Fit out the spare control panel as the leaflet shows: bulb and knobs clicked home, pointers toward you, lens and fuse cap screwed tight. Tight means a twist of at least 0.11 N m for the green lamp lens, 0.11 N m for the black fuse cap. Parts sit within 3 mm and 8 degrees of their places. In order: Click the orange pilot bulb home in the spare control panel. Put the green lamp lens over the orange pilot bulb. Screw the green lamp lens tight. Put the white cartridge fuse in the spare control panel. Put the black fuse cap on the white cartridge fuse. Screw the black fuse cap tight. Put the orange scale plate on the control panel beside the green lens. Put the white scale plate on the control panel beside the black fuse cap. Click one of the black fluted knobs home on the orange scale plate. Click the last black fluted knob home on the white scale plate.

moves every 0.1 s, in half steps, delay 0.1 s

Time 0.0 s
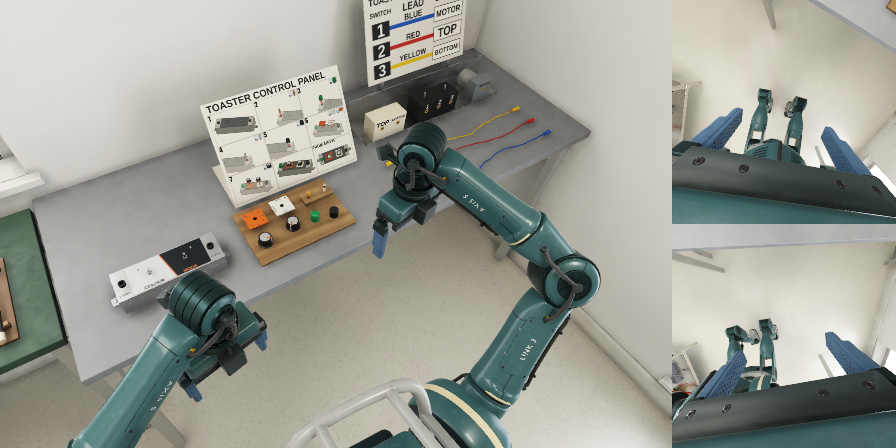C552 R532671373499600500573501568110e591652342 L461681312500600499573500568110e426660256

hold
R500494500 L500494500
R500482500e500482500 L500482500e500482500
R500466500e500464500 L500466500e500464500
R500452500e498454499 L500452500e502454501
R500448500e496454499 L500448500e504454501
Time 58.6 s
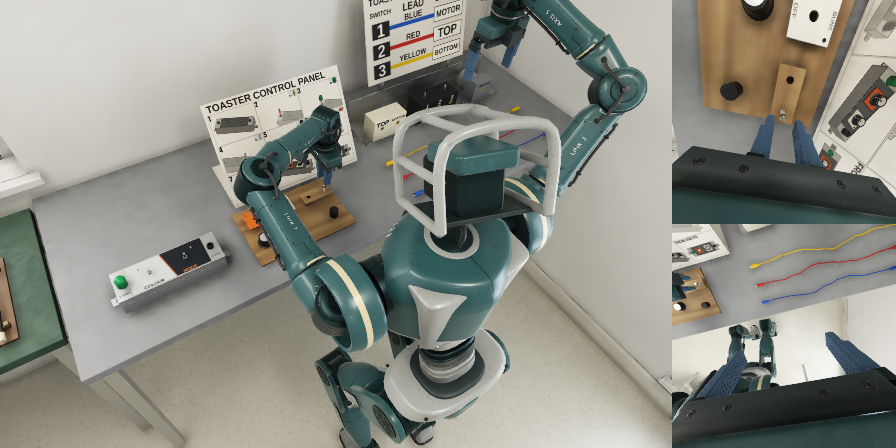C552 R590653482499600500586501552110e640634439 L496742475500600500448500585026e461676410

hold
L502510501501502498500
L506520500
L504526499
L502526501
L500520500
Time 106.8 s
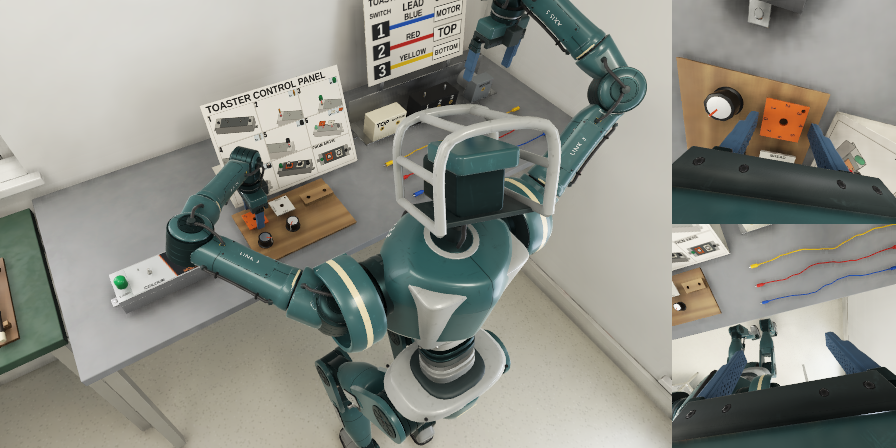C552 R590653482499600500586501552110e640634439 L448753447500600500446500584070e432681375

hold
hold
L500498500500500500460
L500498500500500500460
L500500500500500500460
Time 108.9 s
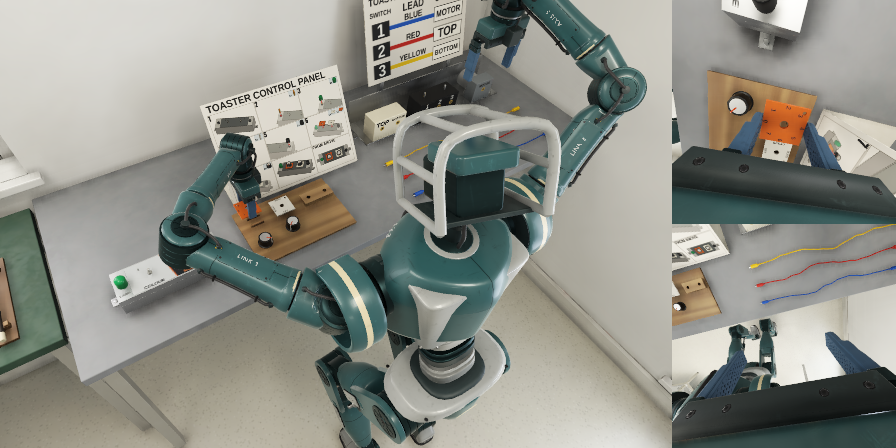C552 R590653482499600500586501552110e640634439 L440735440500600500446500584057e430674365

L426492430
L424498429
L424500429
L422500429e496512434
L424500429e499512437
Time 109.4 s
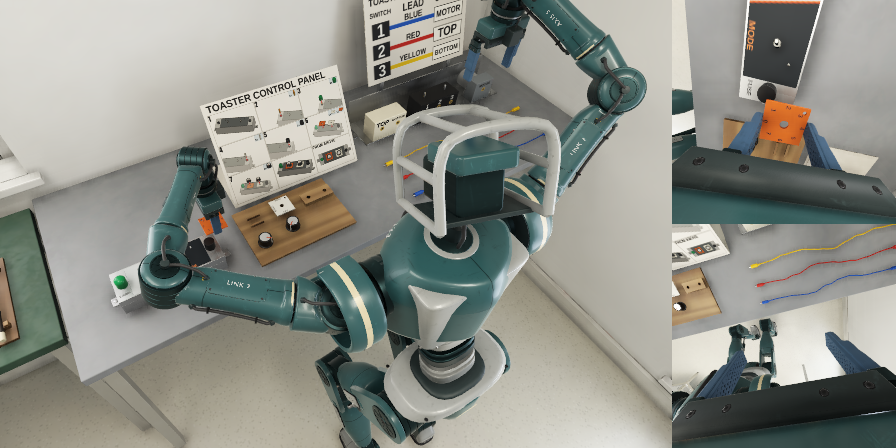C552 R590653482499600500586501552110e640634439 L419733420500600500446500584057e427678345

L423500431e501514444
L425502432e503514453
L427502433e503514457
L434500439e505510464
L442500446
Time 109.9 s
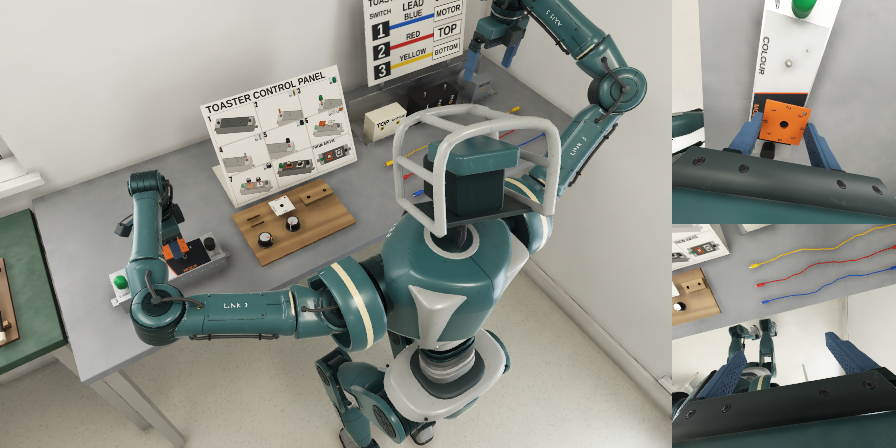C552 R590653482499600500586501551110e640634439 L399734402500600500446500584057e428682333

L455504458
L464508468
L478516478
L489516490
L495510496
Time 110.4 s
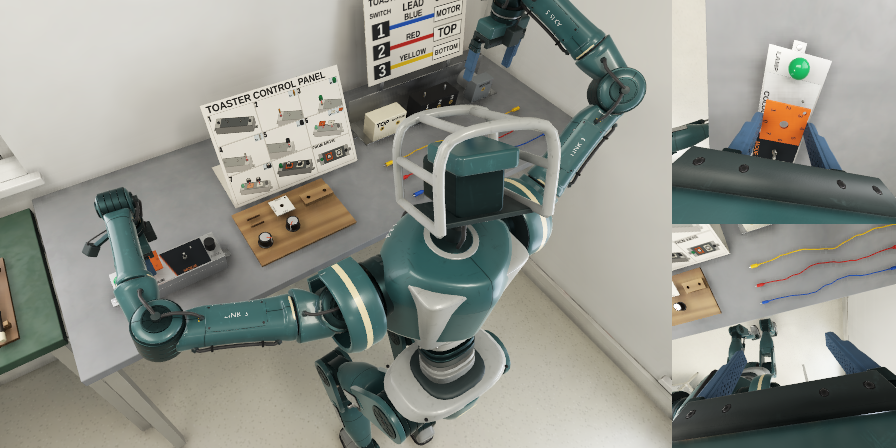C552 R590653482499600500586501552110e640634439 L391736395500600500446500584057e428684329

hold
hold
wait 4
L499502502
L499506502
L499508504
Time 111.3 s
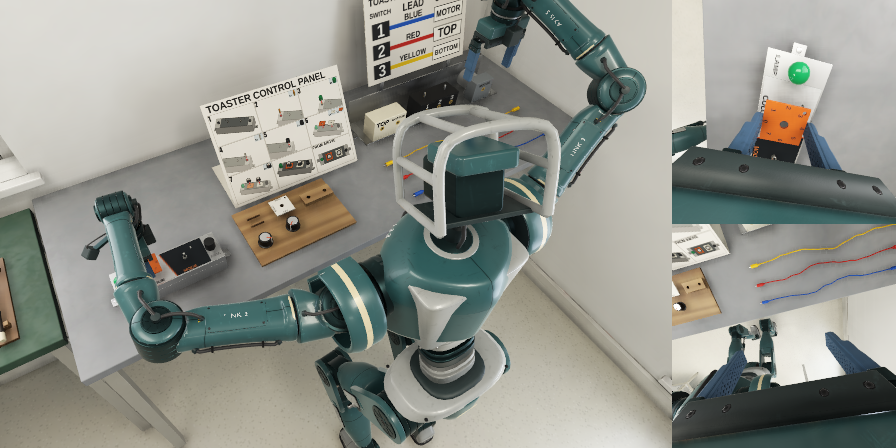C552 R590653482499600500586501552110e640634439 L391738395500600500446500584057e428684329

L499508504
L499506502
L500506500
L500508500
L500510500
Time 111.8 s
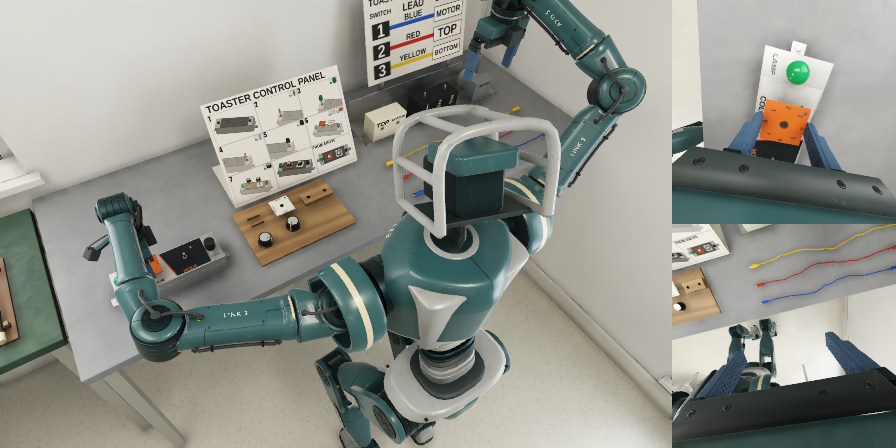C552 R590653482499600500586501552110e640634439 L391740395500600500446500584057e428684330

L500510500
L500510500
L500510500
L500510500
L500510500
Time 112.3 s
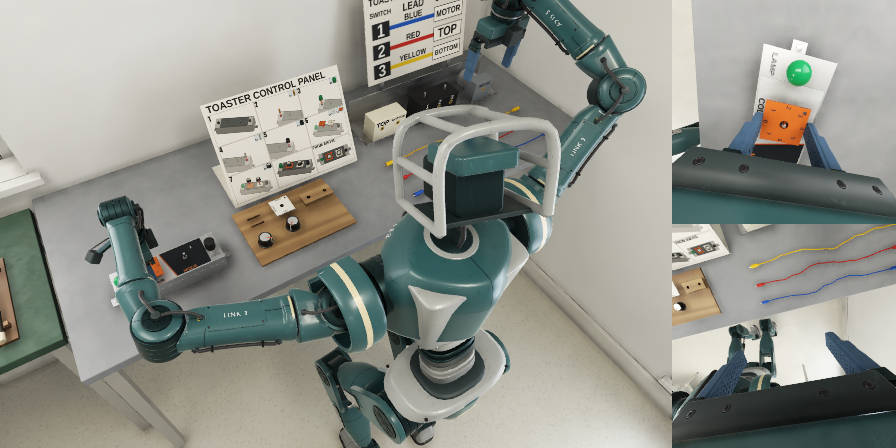C552 R590653482499600500586501552110e640634439 L391742395500600500446500584057e428685330

L500510500
L500508500
L500506500
L500504500
hold
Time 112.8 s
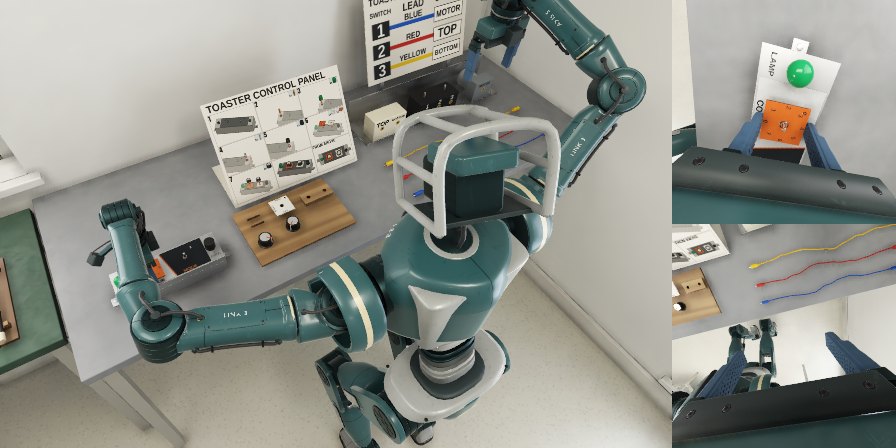C552 R590653482499600500586501552110e640634439 L391744395500600500446500584057e428686330

hold
hold
L500500500500500500514
L500500500500500500510
hold
hold
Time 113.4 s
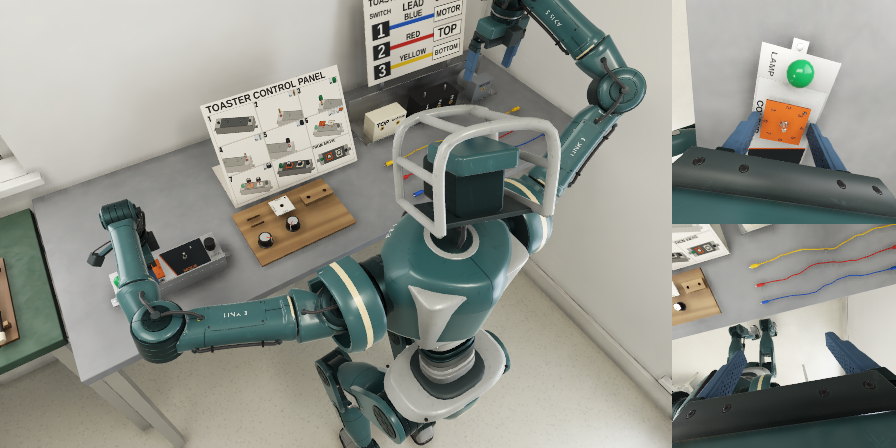C552 R590653482499600500586501552110e640634439 L391744395500600500446500584067e428686330

hold
hold
L500484500
L503468503
L515452513
L529448526500500500503
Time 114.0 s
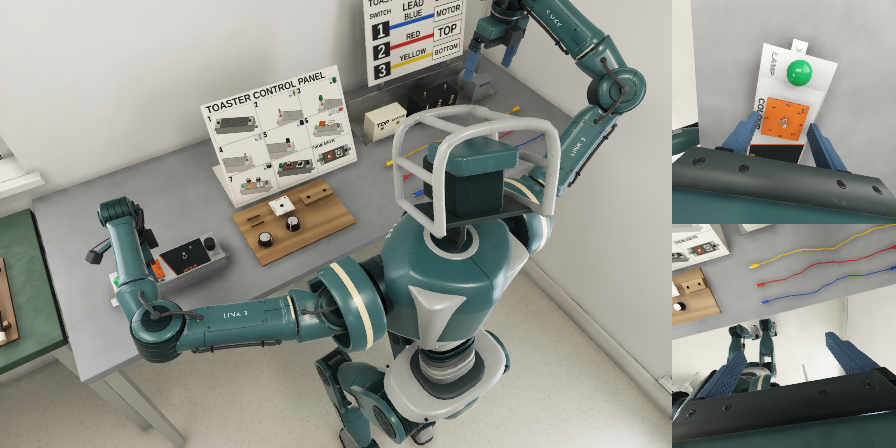C552 R590653482499600500586501552110e640634439 L392738396500600500446500584067e428684330

L552464546
L572486563500500500497
L582498571e497480537
L582500571
L582500571
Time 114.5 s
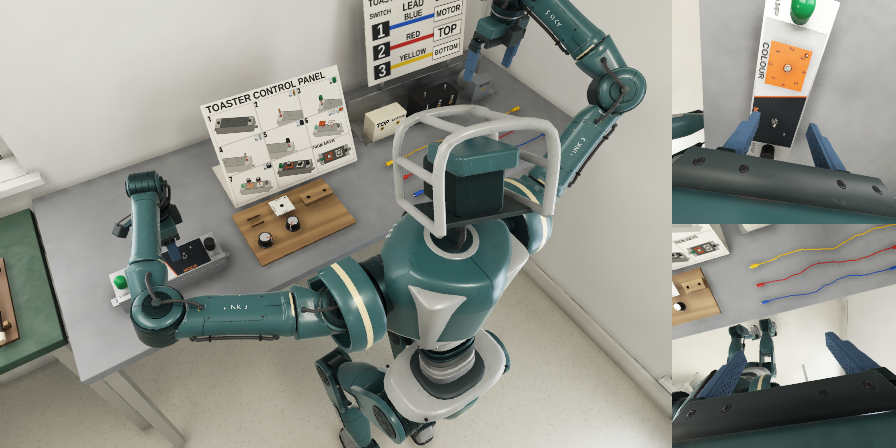C552 R590653482499600500586501552110e640634439 L408733410500600500446500584065e427680339

L584502571
L582502571
L582502571e506480567
L582500571e511476571
L582500571
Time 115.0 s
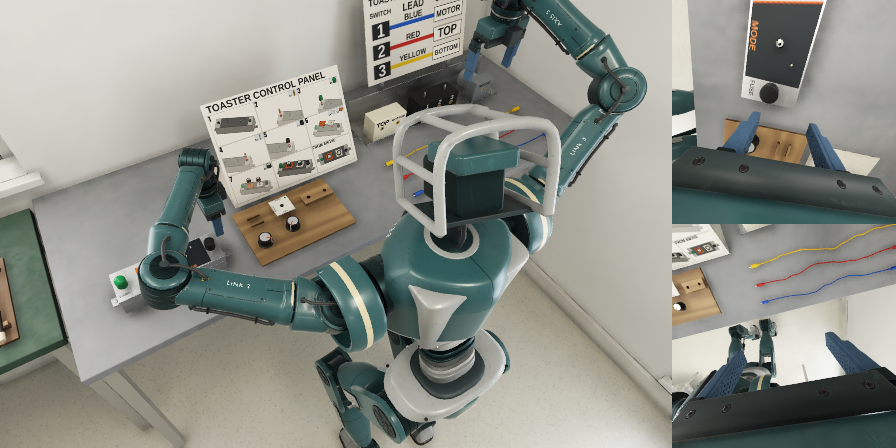C552 R590653482499600500586501552110e640634439 L431734429500600500446500584065e429675356

L582500571
L582500572
L582502571
L579504567
L571514561e532498569
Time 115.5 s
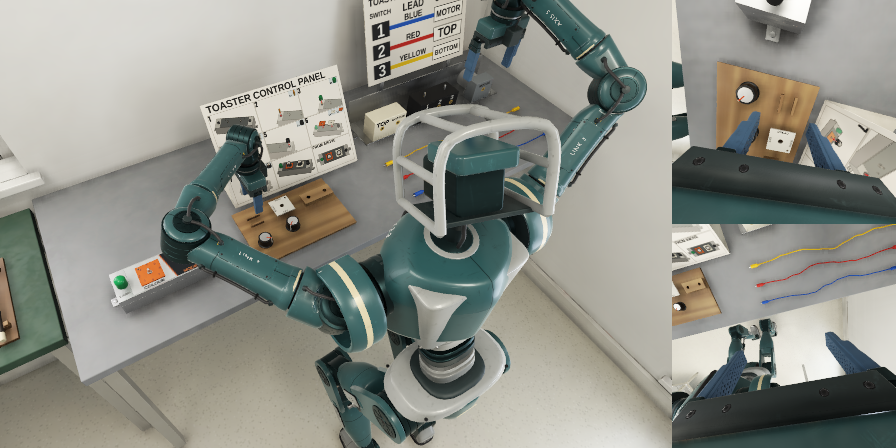C552 R590653482499600500586501552110e640634439 L456734450500600499446500584065e435673378

L559526551e530502558
L541536536e522510543
L522542522
L511536510
L505526504
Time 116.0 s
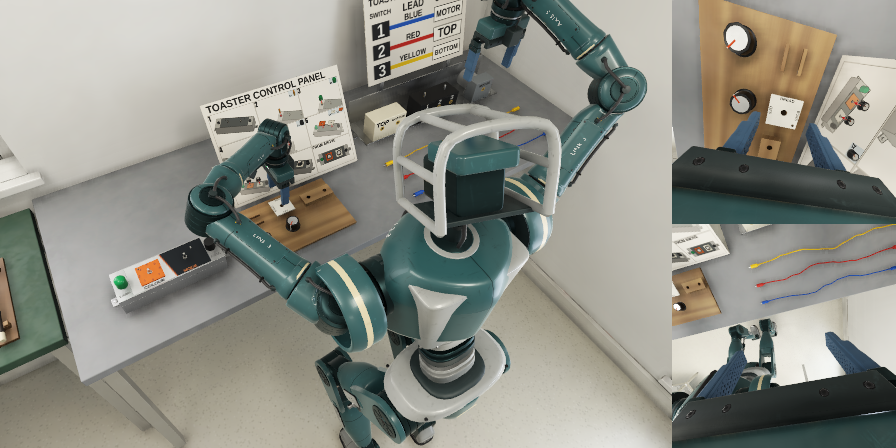C552 R590653482499600500586501552110e640634439 L465743459500600499446500584065e441675389

L502512501
L500504500
hold
hold
hold
L499514502500502500500
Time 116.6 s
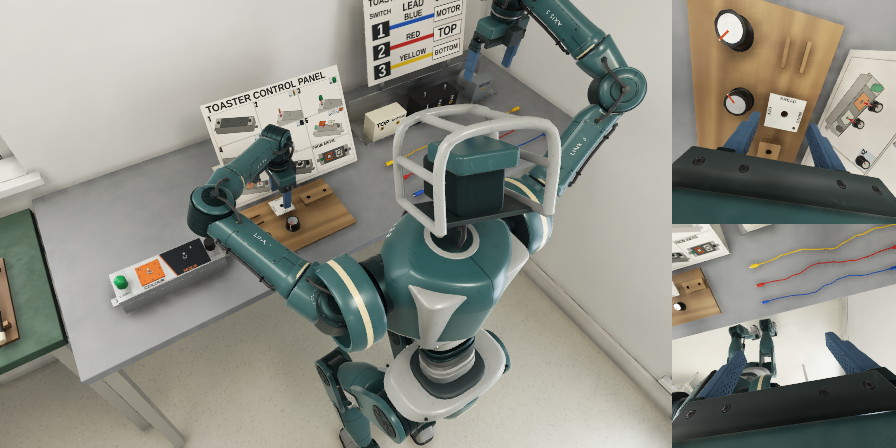C552 R590653482499600500586501552110e640634439 L466745459500600500446500584065e441676389

L499528502
L499536502
L499534502
L500528500
L502518501
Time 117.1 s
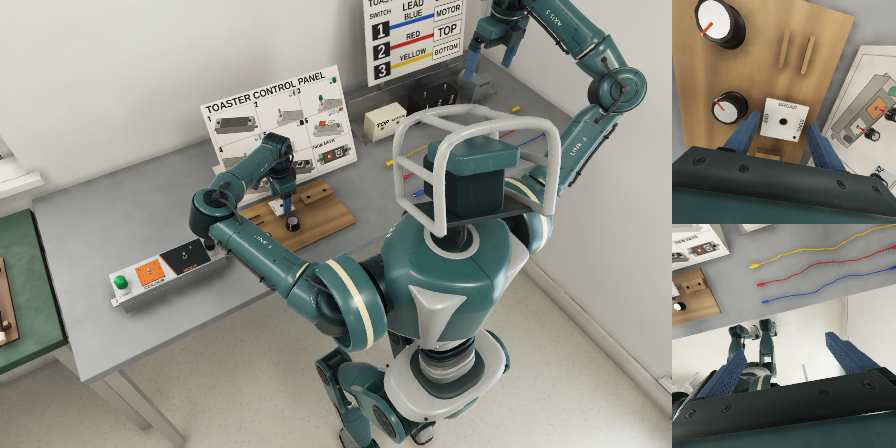C552 R590653482499600500586501552110e640634439 L466753460500600500447500585065e441680391

L502510501
hold
hold
L501498498500500500460
L500498500500500500460
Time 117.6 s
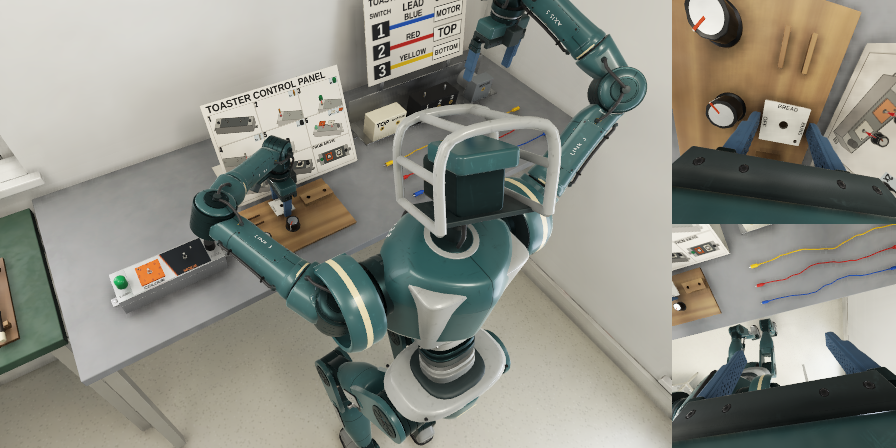C552 R590653482499600500586501552110e640634439 L466754459500600500447500585061e441681391

L500500500500500500460
L500500500500500500490
L500500500500500500490
L500500500500500500490
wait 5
L500488500
L500472500
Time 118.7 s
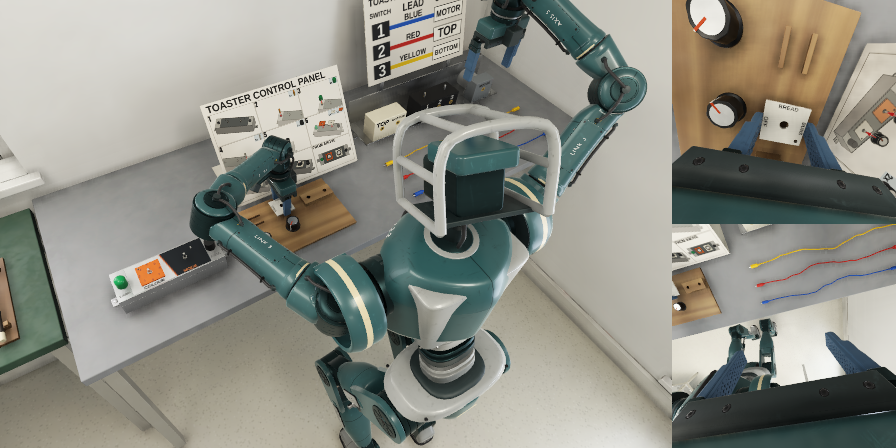C552 R590653482499600500586501552110e640634439 L466752460500600500447500585057e441681391

L499454497
L494440494
L479430481
L461430464
L443450448e472476436
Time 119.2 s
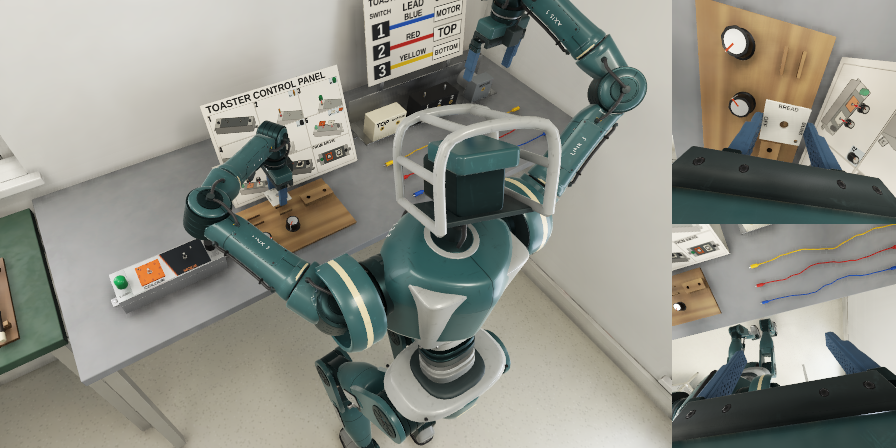C552 R590653482499600500586501552110e640634439 L461737455500600500447500585057e438674384

L432474436e468488424
L426492430e467502420
L424498429e471508419
L426500430e476510419
L426500430e481512422
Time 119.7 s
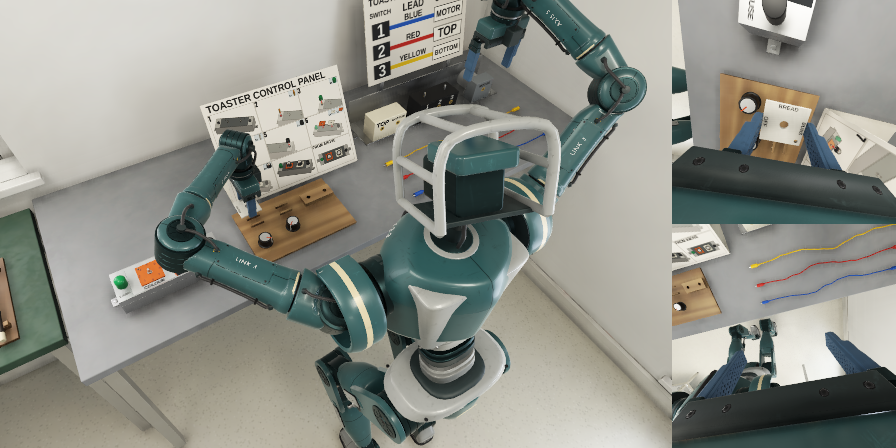C552 R590653482499600500586501552110e640634439 L442734437500600500447500585057e430674363

L424500429e485514422
L424500429e490516425
L426500430
L429502433
L435500439
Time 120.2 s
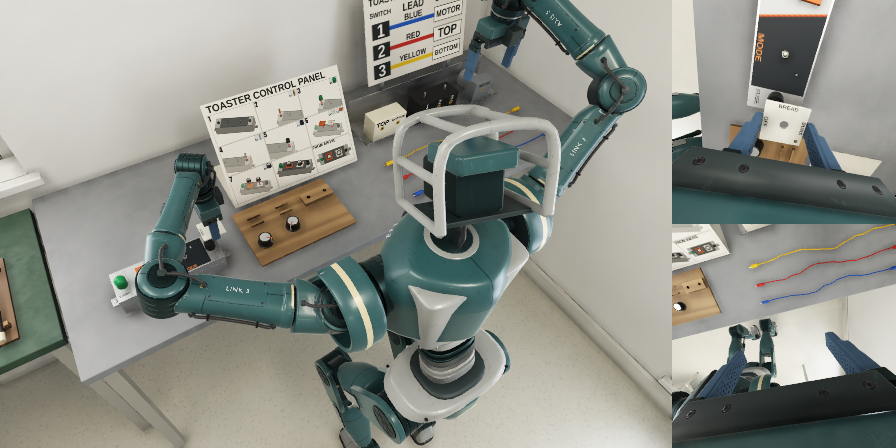C552 R590653482499600500586501552110e640634439 L422734418500600500447500585057e427678343

L444500446
L455504458
L464510468
L477516480
L489516490
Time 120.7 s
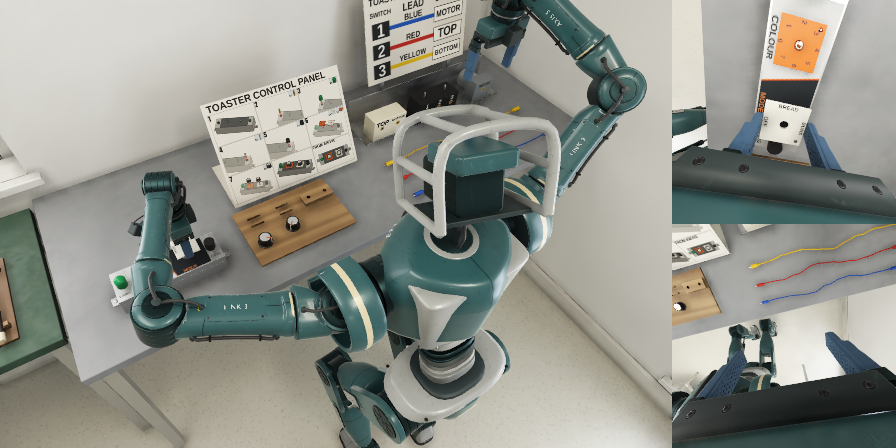C552 R590653482499600500586501552110e640634439 L410736408500600500447500585057e428682334

L497510497
L499504497
hold
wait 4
L500502500
L502504501
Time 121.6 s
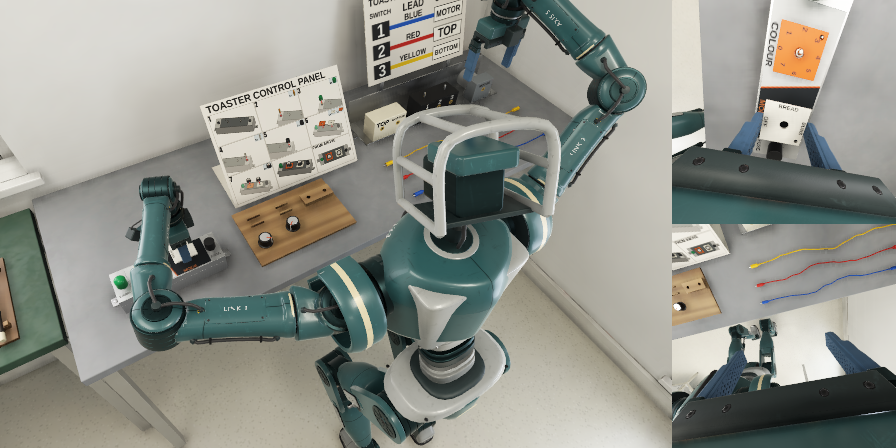C552 R590653482499600500586501552110e640634439 L410737407500600500447500585057e428683334

L502508501
L500508500
L500508500
L500508500
L500508500
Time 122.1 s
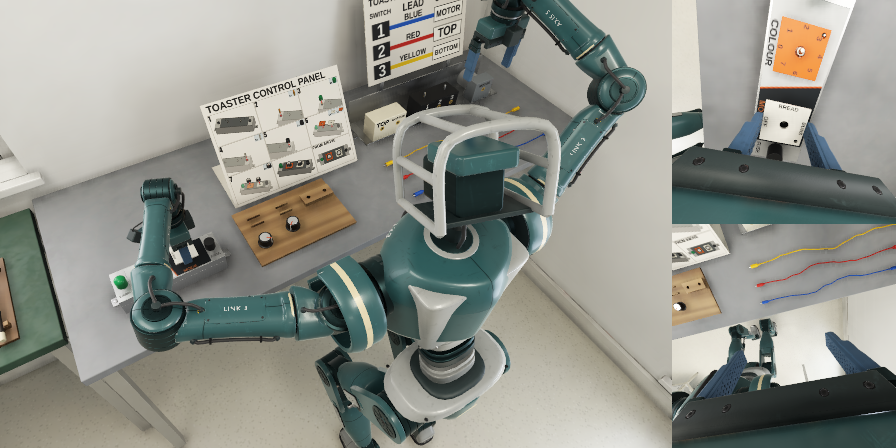C552 R590653482499600500586501552110e640634439 L410739407500600500447500585057e428683334

L500508500
L501510498
L501510498
L500510500
L499510502
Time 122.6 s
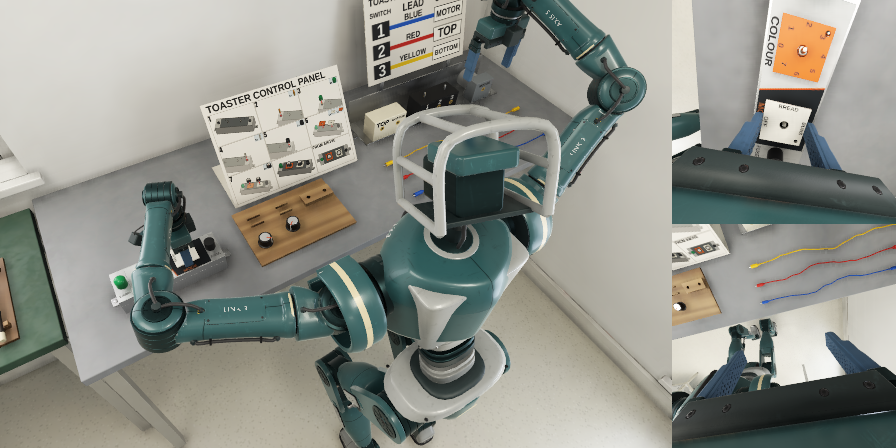C552 R590653482499600500586501552110e640634439 L410742407500600500447500585057e428684334

L499510502
L500508500
L500508500
L500508500
L500506500
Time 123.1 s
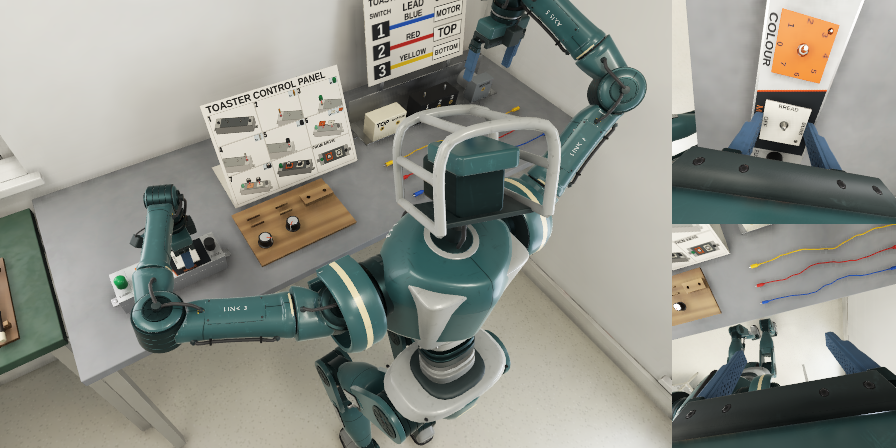C552 R590653482499600500586501552110e640634439 L410744407500600500447500585057e427685334

hold
hold
L500500500500500500514
L500500500500500500510
hold
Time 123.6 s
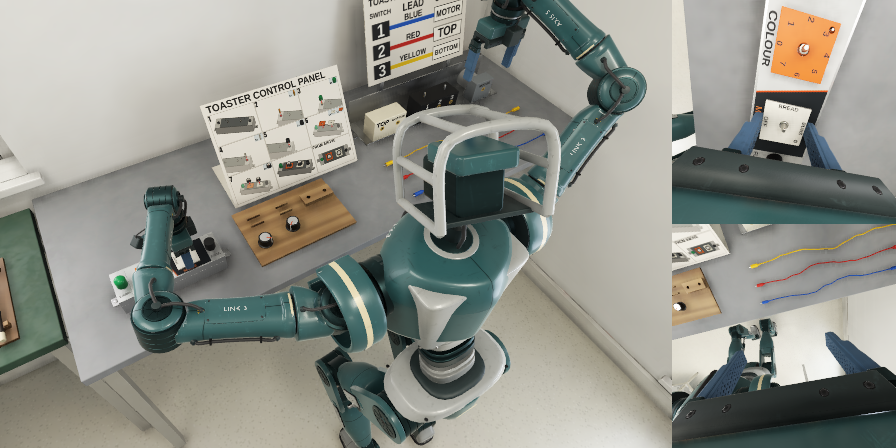C552 R590653482499600500586501552110e640634439 L410745407500600500447500585067e427685334

hold
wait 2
L500484500e501492496
L504468501e502482501
L517452507500502500500e501484503
L534448519500504500483e501484511
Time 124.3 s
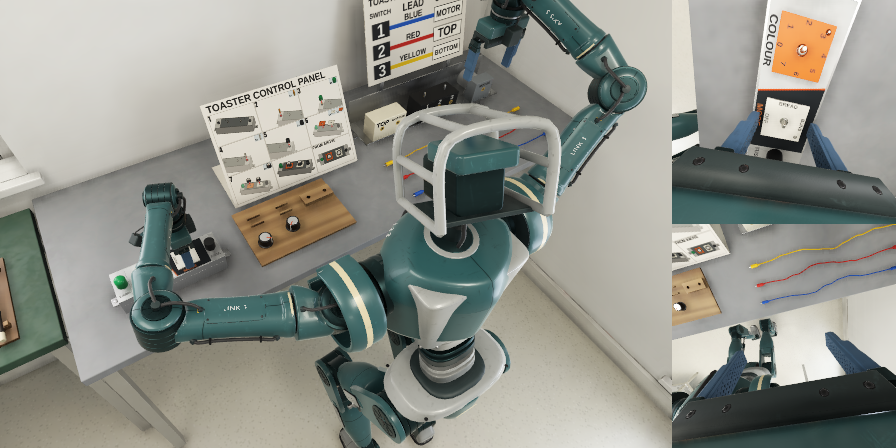C552 R590653482499600500586501552110e640634439 L410740407500600500447500585067e428682334

L560464534500508500500
L581484547500510500500
L592496553500512500500
L596502554500512500500
L596502556501512498500e503478562
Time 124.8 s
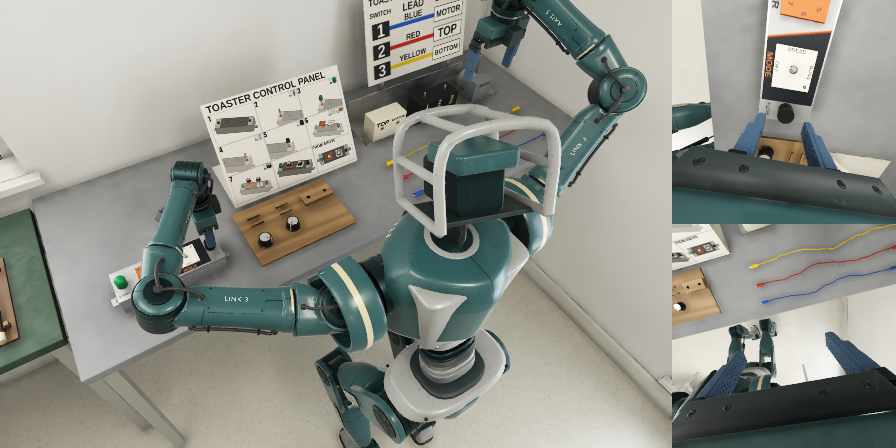C552 R590653482499600500586501552110e640634439 L430734418499600500455500589050e427678344

L594502555501512498500e508474568
L594500553500512500500
L594500553500512500500
L594502553501510498500
L590506552501510498500
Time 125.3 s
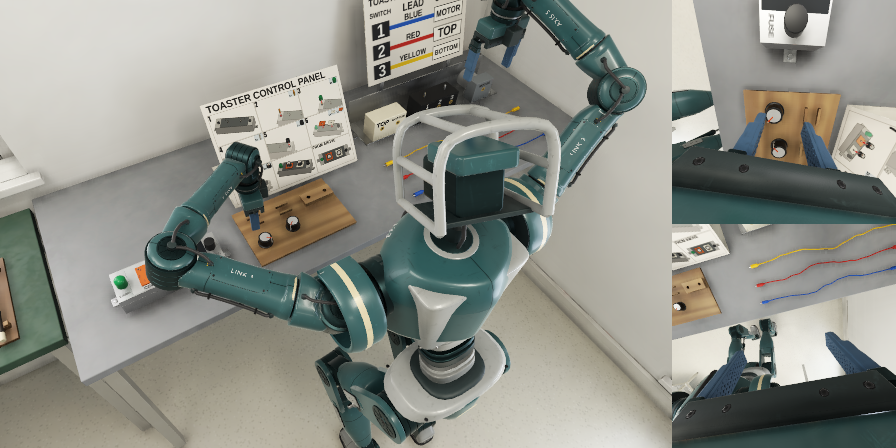C552 R590653482499600500586501552110e640634439 L458734434500600500465500594050e431672365

L581514547501510498500
L567526538500510500500e524494562
L546536525502508501500
L529540515503506499500
L514536509
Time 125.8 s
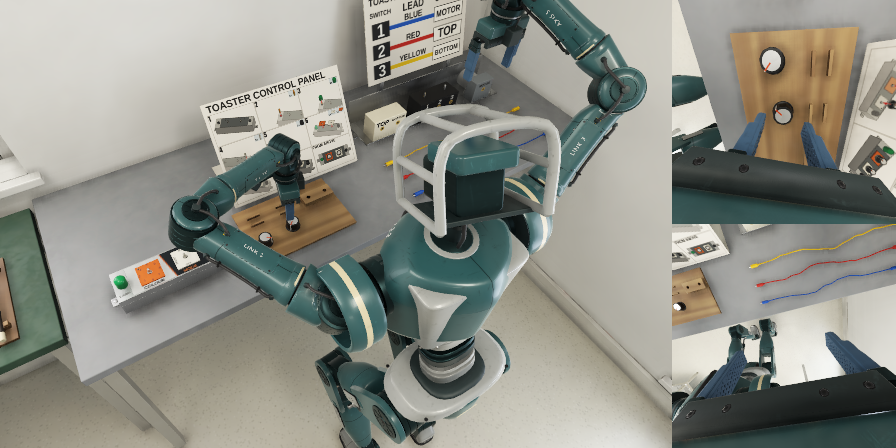C552 R590653482499600500586501552110e640634439 L474742443500600500473500596050e436673380

L505526504
L500514500500500500500
L500504500
hold
L500500500
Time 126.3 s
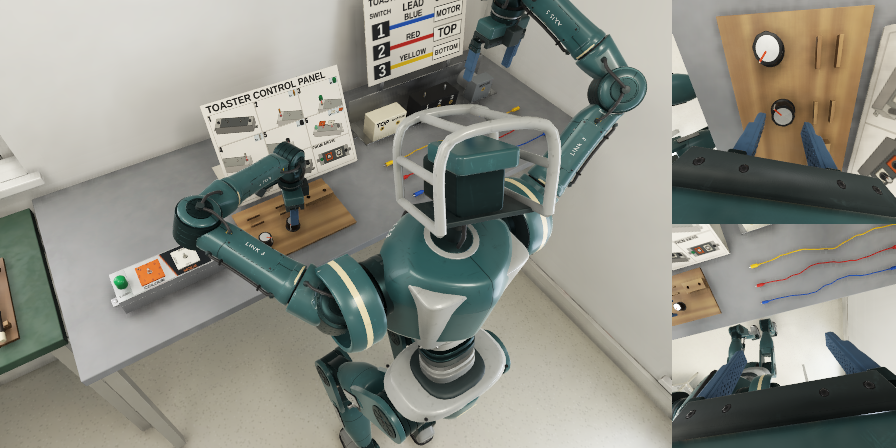C552 R590653482499600500586501552110e640634439 L475745444500600500473500596050e436675381

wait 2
L501514498
L499526497
L499534497
L500534500
L500526500
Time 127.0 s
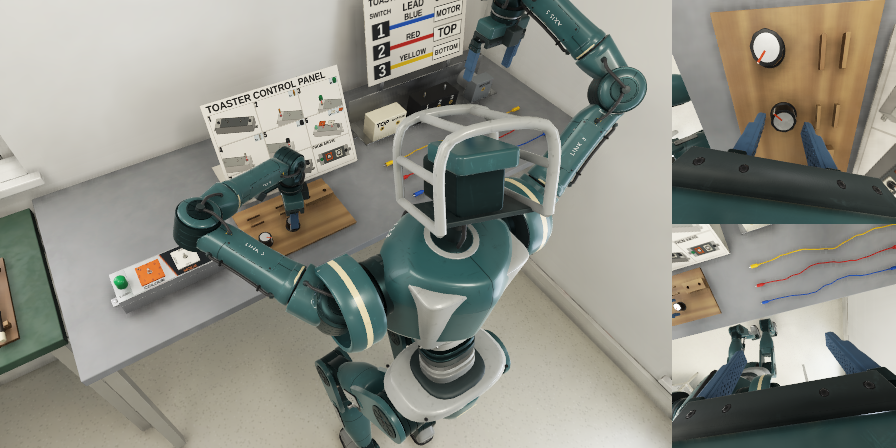C552 R590653482499600500586501552110e640634439 L475751443500600500473500596050e436678381

L500518500
hold
L500502500
L500500500500500500460
L500500500500500500460
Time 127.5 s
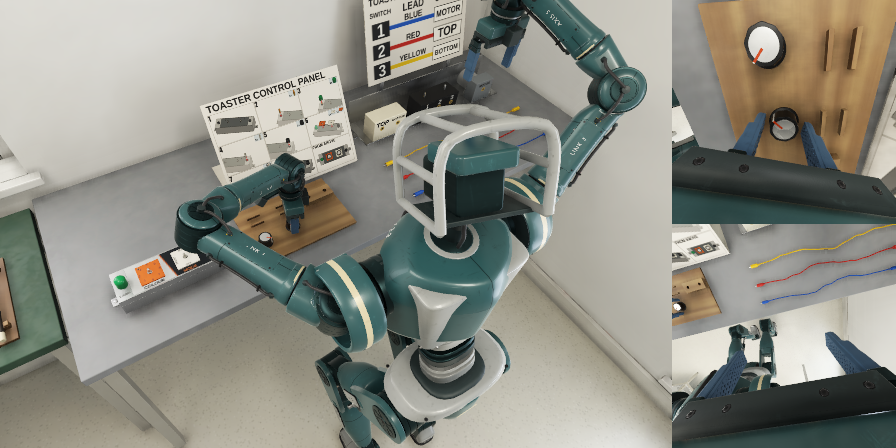C552 R590653482499600500586501552110e640634439 L475754443500600500473500596050e436679382

L500500500500500500460
L500500500500500500460
hold
hold
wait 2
L500486500
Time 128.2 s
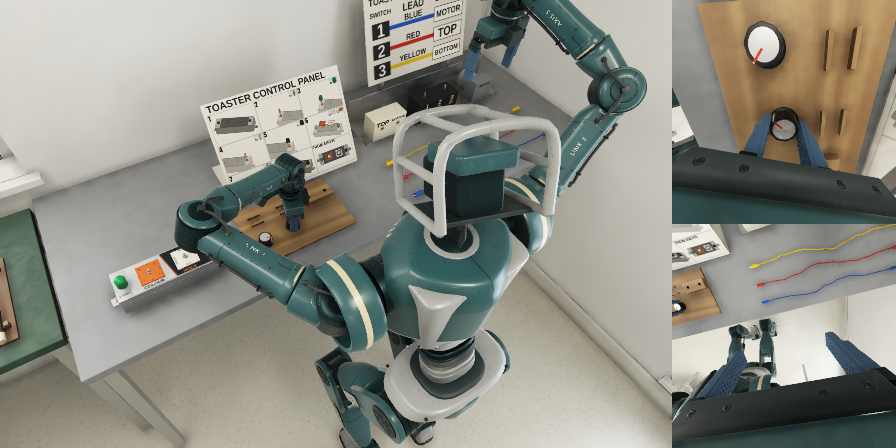C552 R590653482499600500586501552110e640634439 L475754443500600500473500596036e436679382

L500468500
L498446499500496500500
L493430496500492500500
L473420485500484500500e495462465
L450422471500478500500e488466446
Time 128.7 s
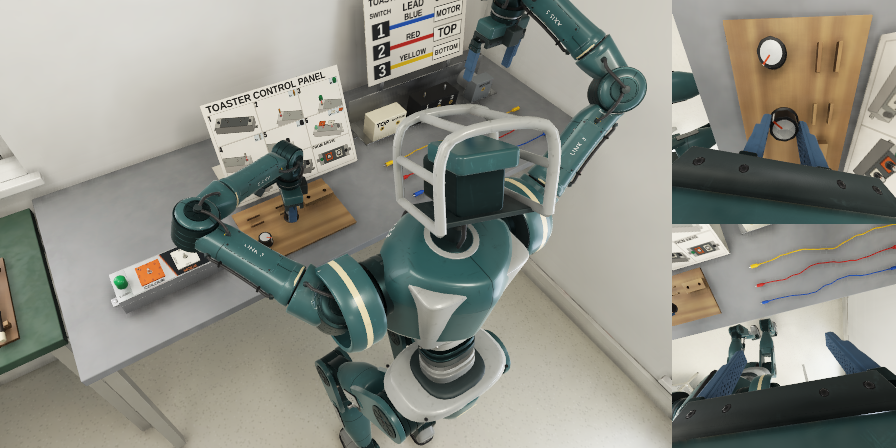C552 R590653482499600500586501552110e640634439 L472739442500600501467499594036e435672377

L427448458498476499500e478486430
L411476449498476499500e475502421
L404494444500474500500
L403498444499474502500
L403500444497476501500
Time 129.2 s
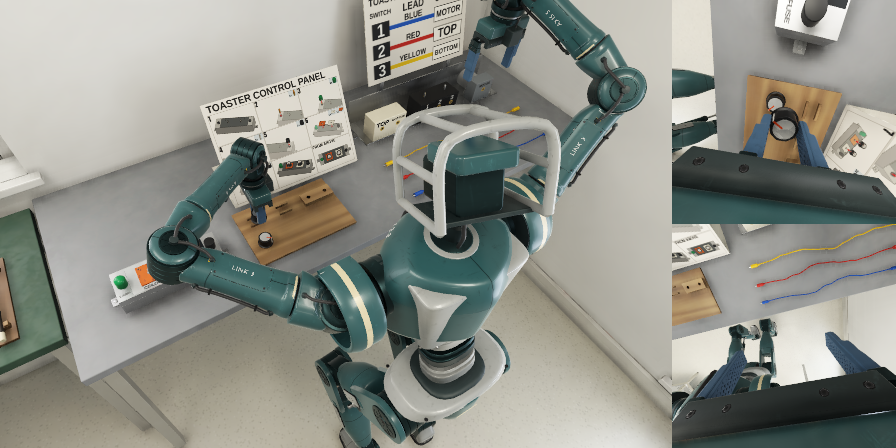C552 R590653482499600500586501552110e640634439 L446731427500600500444500583036e429673356

L403502444498476499500
L403502444500474500500
L404500444499474502500e499514437
L404500444499476502500e502512448
L404500444499476502500e503516453
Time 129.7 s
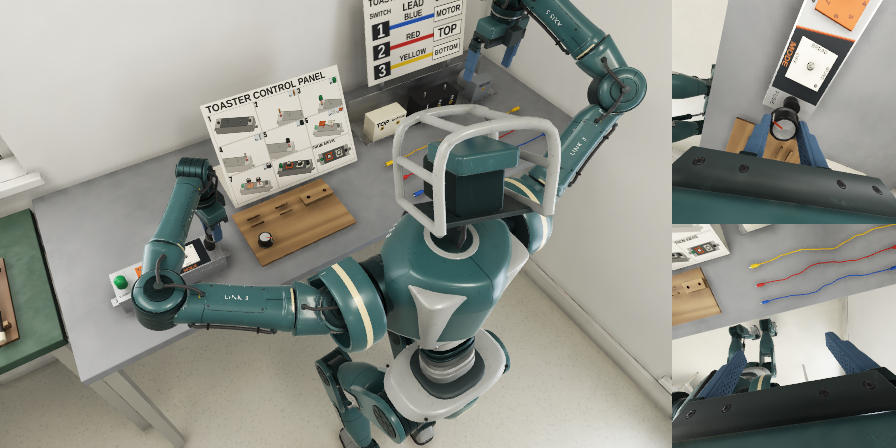C552 R590653482499600500586501552110e640634439 L420732412500600500426500568036e428678338

L403500444500474500500e503514463
L404500446500476500500
L413500449499478502500
L424500455499480502500
L438504463499484502500
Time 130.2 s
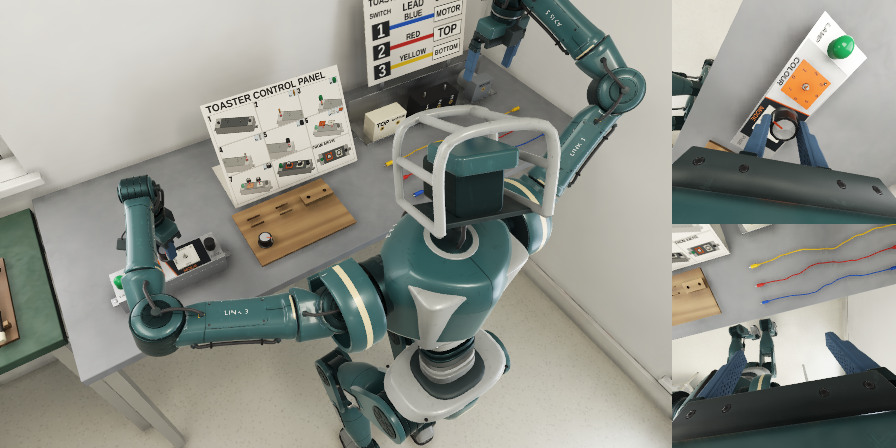C552 R590653482499600500586501552110e640634439 L397732398500600501414500551036e428682330

L450508471497486501500
L468514483
L483516493500496500500
L495512496
hold
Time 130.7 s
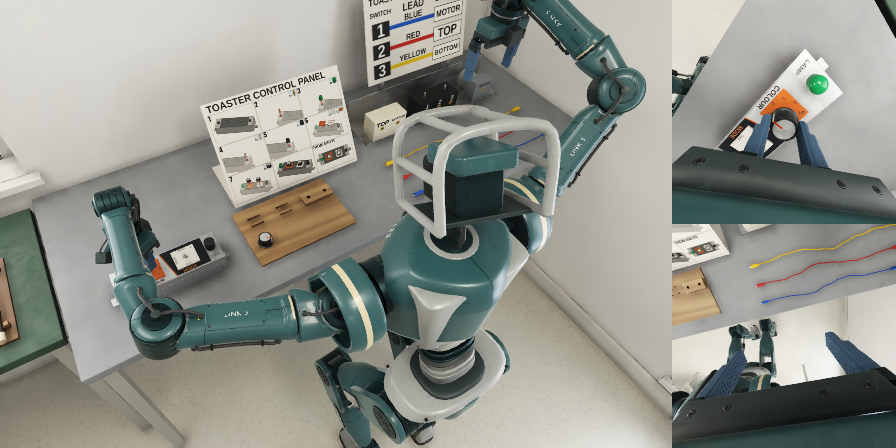C552 R590653482499600500586501552110e640634439 L391735395500600500411500546036e428683330

L500500500
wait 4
L499500502
L499504502
L501506503
L499508502
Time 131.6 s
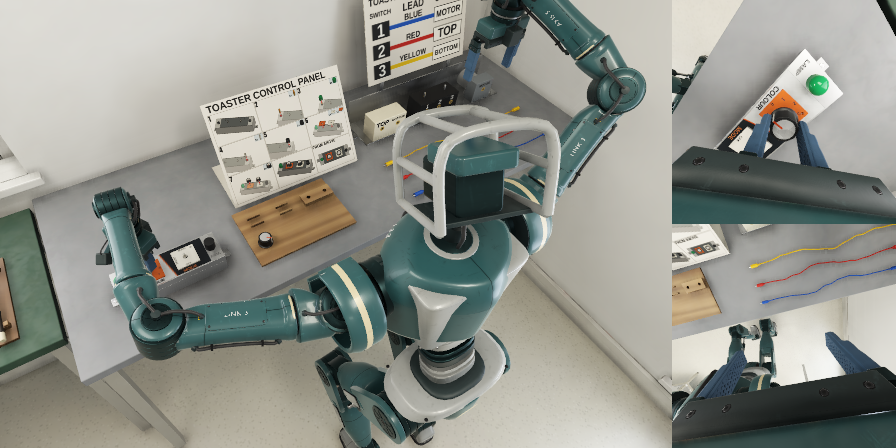C552 R590653482499600500586501552110e640634439 L391736395500600500411500546036e428683330

L499508502
L500508500
L500510500
L500510500
L500510500
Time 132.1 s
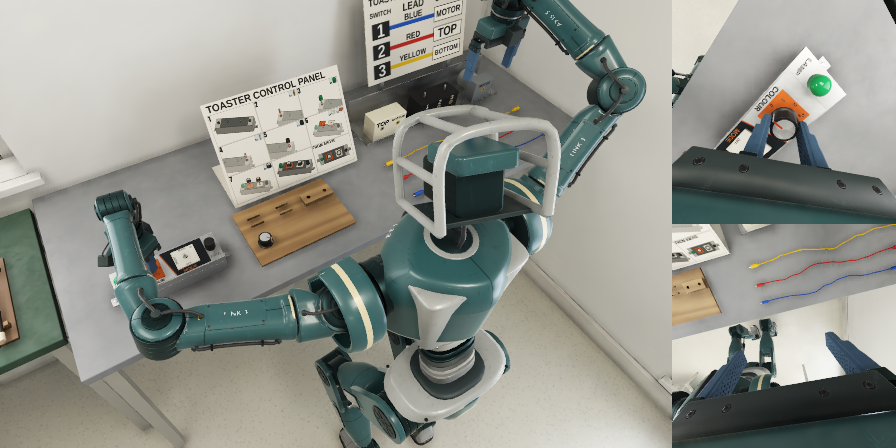C552 R590653482499600500586501552110e640634439 L391738395500600500411500546036e428684330

L500510500
L500510500
L500510500
L500508500
L500506500
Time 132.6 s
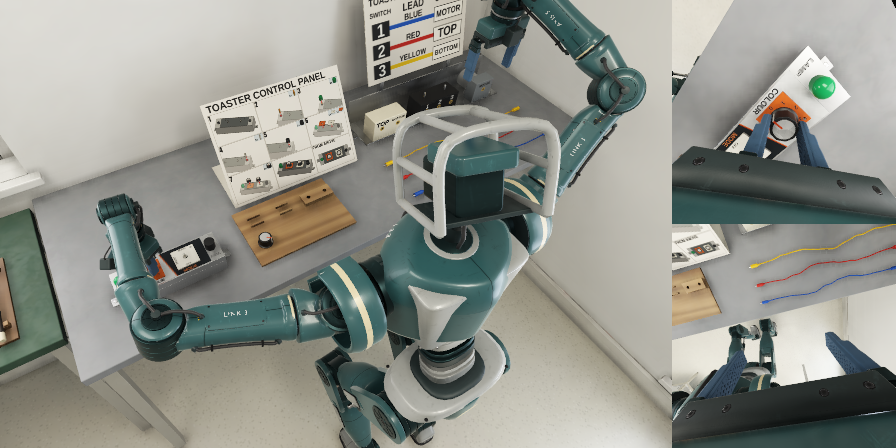C552 R590653482499600500586501552110e640634439 L391740395500600500411500546036e428684330

L500506500
hold
hold
hold
L500500500500500500500
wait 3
L500500500500500500514
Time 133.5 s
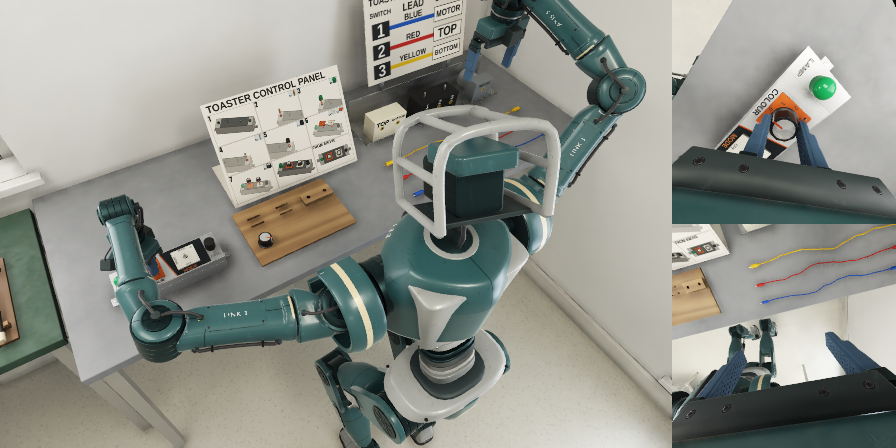C552 R590653482499600500586501552110e640634439 L391741395500600500411500546036e428685330

L500500500500500500509
hold
hold
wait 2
L499486502
L503472503
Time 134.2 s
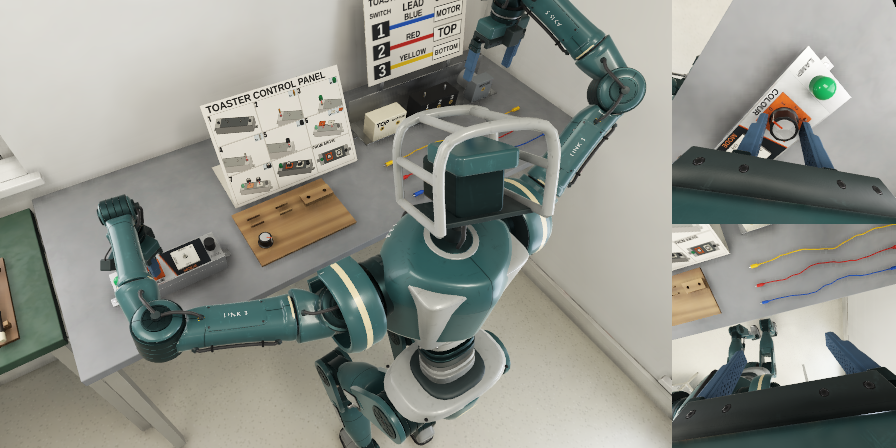C552 R590653482499600500586501552110e640634439 L390740395500600500411500546045e428684330

L523466514500502500500
L545468523500504500505
L568480537500506500500
L585494544500508500500
L594500549500508500500
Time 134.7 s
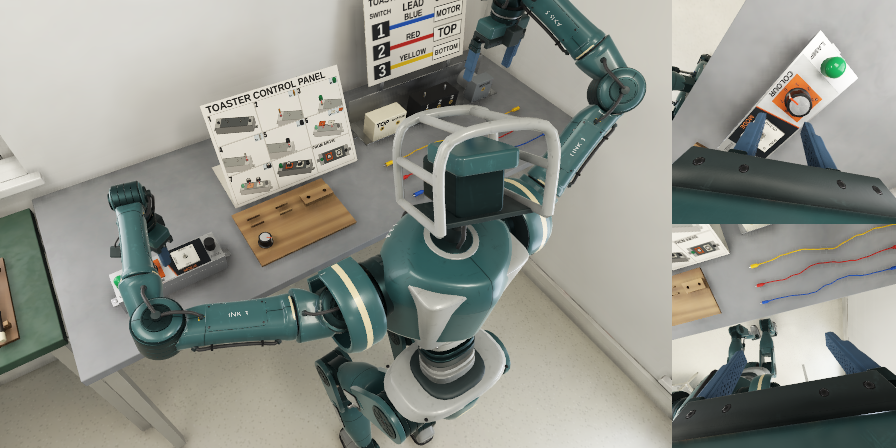C552 R590653482499600500586501552110e640634439 L402733401500600500413500549050e428683331

L595502550501508498500e498482527
L595502550501508498500
L595500550501506498500
L596502548501506498500
L596502548500508500500
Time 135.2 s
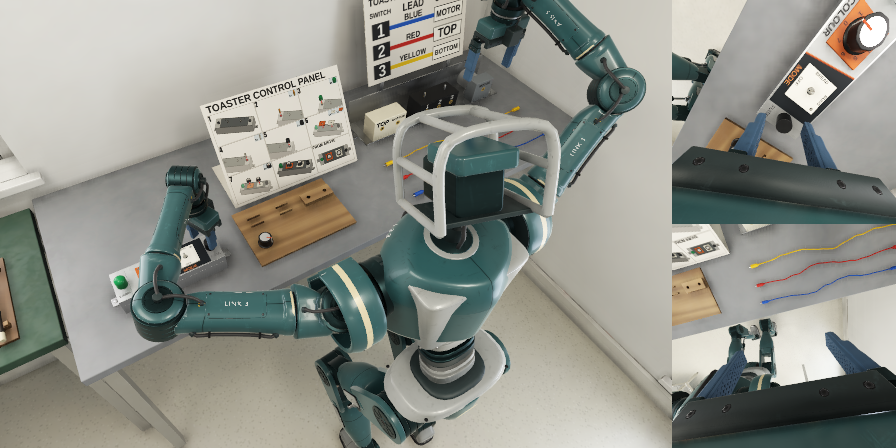C552 R590653482499600500586501552110e640634439 L428734415500600500416500555050e428679340

L594502549500508500500
L590506548501508498500e505478563
L581516543501508498500
L567526534500506500500
L545536523501504498500
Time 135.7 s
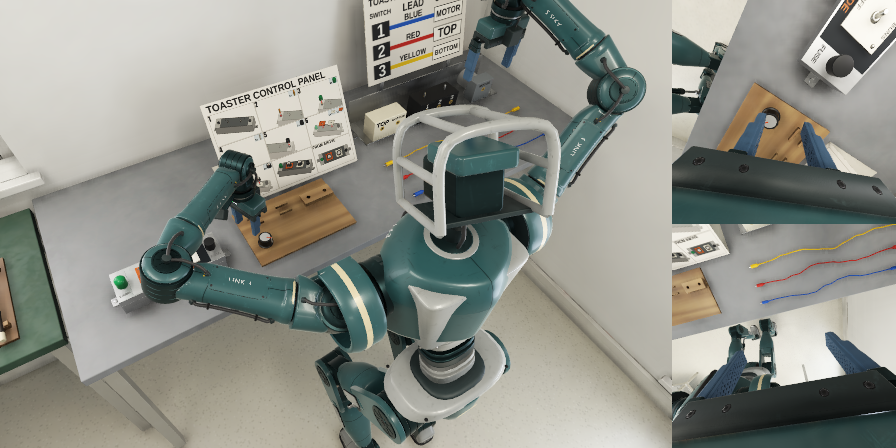C552 R590653482499600500586501552110e640634439 L453737427499600499421500561050e429675357

L527540515503504499500
L513536506
L506526502
L502514501
hold
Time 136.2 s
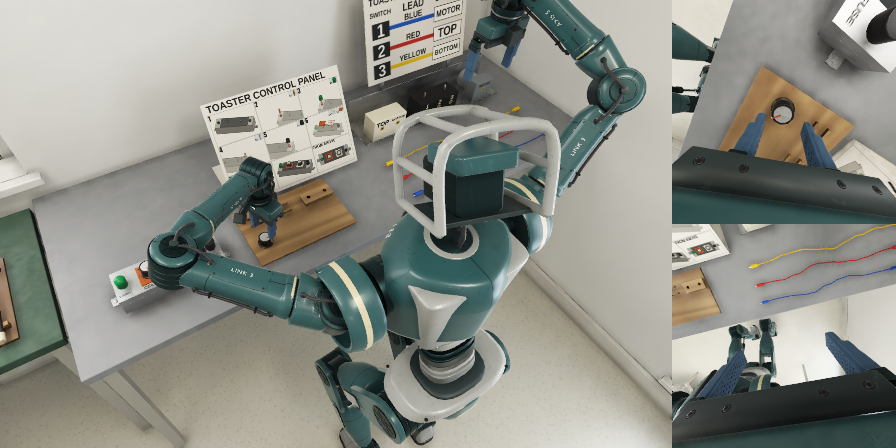C552 R590653482499600500586501552110e640634439 L457745429500600500422500562050e429677361

hold
hold
hold
L499512497
L499526496
L499534496
